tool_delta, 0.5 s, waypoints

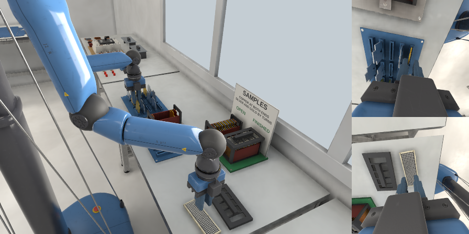R 94 596 458, 0 100 0, -86 0 -52, 20. L -192 596 1075, 0 100 0, -91 0 -42, 16. Base. Camera 1478, 1 54 84, 100 -2 0

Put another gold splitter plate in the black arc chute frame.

R500500500500500500501 L516494496489478501500 B500500500
